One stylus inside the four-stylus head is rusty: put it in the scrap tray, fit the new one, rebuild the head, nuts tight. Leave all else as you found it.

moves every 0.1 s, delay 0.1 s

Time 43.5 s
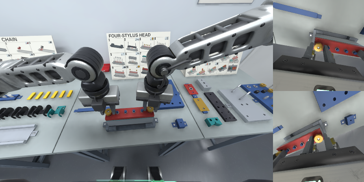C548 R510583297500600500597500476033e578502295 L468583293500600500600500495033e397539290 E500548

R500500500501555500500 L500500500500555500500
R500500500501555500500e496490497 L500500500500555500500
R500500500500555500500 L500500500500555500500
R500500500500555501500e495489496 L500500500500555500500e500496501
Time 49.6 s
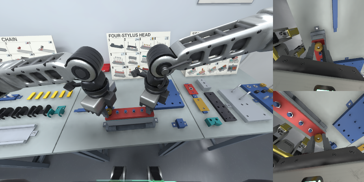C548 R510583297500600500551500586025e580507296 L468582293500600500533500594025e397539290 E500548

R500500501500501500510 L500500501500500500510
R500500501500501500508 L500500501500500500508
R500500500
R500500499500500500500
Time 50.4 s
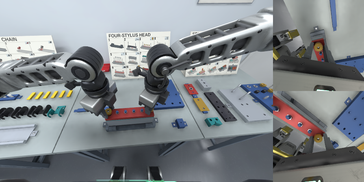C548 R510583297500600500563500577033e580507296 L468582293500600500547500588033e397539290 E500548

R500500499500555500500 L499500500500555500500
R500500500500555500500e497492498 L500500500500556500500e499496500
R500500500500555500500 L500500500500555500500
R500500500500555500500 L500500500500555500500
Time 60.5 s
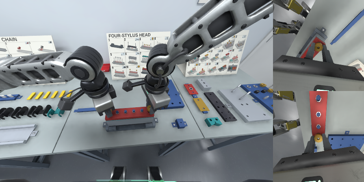C548 R510582297500600500469500595025e559476283 L468582293500600500451500587025e396536290 E500548

R500500500500477500500 L500500500500476500500e499497500
R500500500500456500500 L500500500500456500500
R500500500500446500500 L500500500500447500500
R500500500500445500500 L500500500500445500500
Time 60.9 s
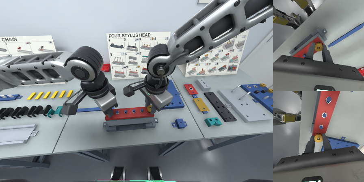C548 R510583297500600500439500579025e563479285 L468582293500600500425500566025e396536290 E500548

R500500500500445500500 L500500500500444500500
R500500500500445500500e510513507 L500500500500444500500
R500500500500445500500 L500500500500445500500
R500500500500445500500 L500500500500445500500e499498500
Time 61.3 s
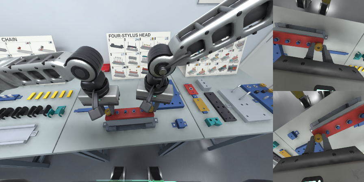C548 R510582297500600500400500508025e569486289 L468582293500600500401500488025e397537290 E500548

R500500500500445500500 L500500500500445500500
R500500500500445500500 L500500500500445500500
R500500500500445500500 L500500500500445500500
R500500500500445500500e505509503 L500500500500445500500
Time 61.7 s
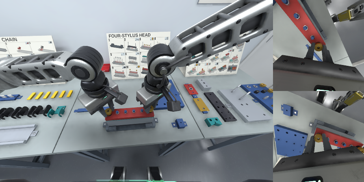C548 R510582297500600500427500432025e573492292 L468582293500600500442500419025e397536290 E500548

R501500500500445500500 L500500500500444500500
R501500500500444500500 L500500500500444500500
R501500500500444500500 L500500500500445500500
R501500500500445500500e504508503 L500500500501445500500e499498500
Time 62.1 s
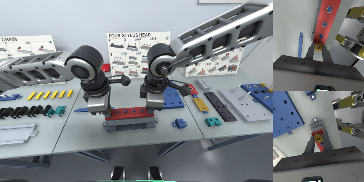C548 R510582297500600500502500400025e576497293 L468582293500600500522500402025e397537290 E500548

R501500500500445500500 L500500500500445500500
R500500500500445500500 L500500500500445500500
R500500500500445500500e503508502 L500500500500445500500
R500500500500445500500 L500500500500444500500
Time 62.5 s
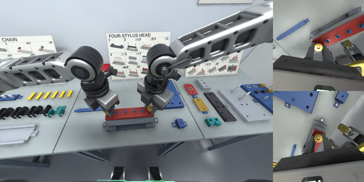C548 R510582297500600500575500434025e578501295 L468582293500600500587500450025e397538290 E500548

R500500501500445500500 L500500500500444500500
R500500501500445500500e503507502 L500500500500445500500
R500500501500444500500 L500500500500445500500
R500500501500444500500 L500500500500445500500e499498500
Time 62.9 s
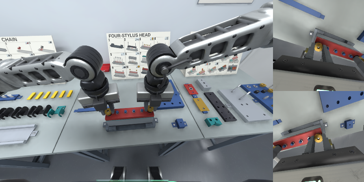C548 R510582297500600500599500511025e579505296 L468582293500600500595500531025e397538290 E500548

R500500501500445500500 L500500500500445500500
R500500500500449500500e501504501 L500500500500448500500
R500500500500468500500 L500500500500468500500
R500500500500488500500 L500500500500489500500
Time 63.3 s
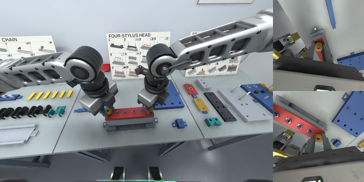C548 R510582297500600500560500580025e580508296 L468582293500600500543500590025e397538290 E500548

hold
hold
R500500500500500500510 L500500500500500500510
R500500500500500500508 L500500500500500500508
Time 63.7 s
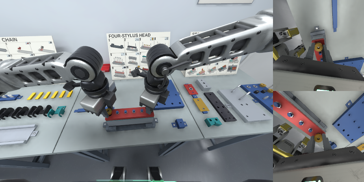C548 R510582297500600500551500586025e580508296 L468582293500600500534500594025e397538290 E500548

hold
hold
R500500500500504500500 L500500500500504500500
R500500500500523500500 L500500500500523500500
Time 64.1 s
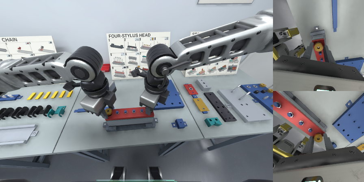C548 R510582297500600500551500586033e580508296 L468582293500600500534500594035e397538290 E500548

R500500500500544500500 L500500500500543500500
R500500500500554500500e497492498 L500500500500553500500
R500500500500555500500 L500500501500555500500
R499500500500555500500 L500500500500555500500
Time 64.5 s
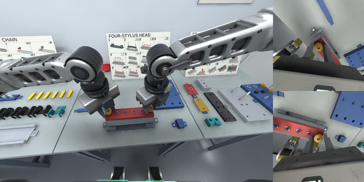C548 R510582297500600500589500547033e579506296 L468582293500600500578500563033e397538290 E500548

R500500500500555500500e497491498 L500500500500555500500
R500500500500555500500 L500500500500556500500
R500500500501555500500 L500500500500555500500
R500500500500555500500e497491497 L500500500500555500500e500496500
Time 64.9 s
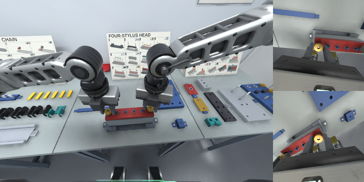C548 R510582297500600500594500466033e578502295 L468582293500600500599500485033e397538290 E500548

R500500500500555501500 L500500500500555500500
R500499500501555500500 L500499500500555500500
R500500500500555500500e495489497 L500500500500555501500
R500500500500555500500 L500500500501555500500
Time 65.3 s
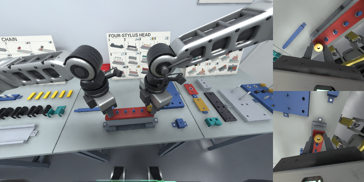C548 R510582297500600500538500408033e576499294 L468582293500600500555499417033e396537290 E500548

R500500500500556500500 L500500500500555500500
R500500499500555500500 L500500500500556500500
R500500500500555500500e494487495 L500500500500556500500
R500500500501555500500 L500500500500555500500
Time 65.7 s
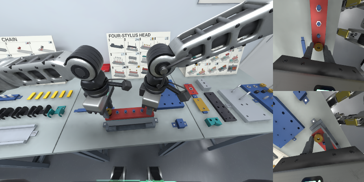C548 R510582297500600500457500410033e574494293 L468582293500600500475500403033e397537290 E500548

R500500500501555500500 L499500500500555500500e500495500
R500500500500555500500 L500500500500555500500
R500500500500552500500 L500500500500551500500
R500499500500532500500 L500500500501532500500
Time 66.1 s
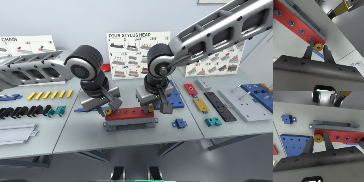C548 R510582297500600500404500471033e571489290 L468582293500600499412500453033e397536290 E500548

R500500500500511500500
L500500500500502500500
R500500500500500500467 L500500500500500500467
hold
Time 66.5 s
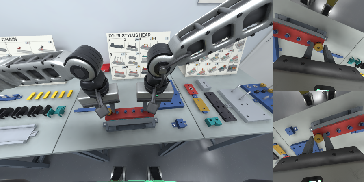C548 R510582297500600500400500500033e570487290 L468582293500600500402500481033e397536290 E500548

hold
hold
R500500500500496500500 L500500500500496500500
R500500500500476500500e503503502 L500500500500477500500
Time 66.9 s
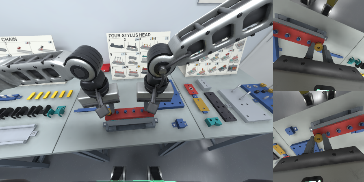C548 R510582297500600500400500499026e570487289 L468582293500600500402500480027e397536290 E500548

R500500500500456500500 L500500500500456500500
R500500500500447500500 L500500500500447500500
R500500500500445500500 L500500500500445500500
R500500500500445500500e507511504 L500500500500445499500
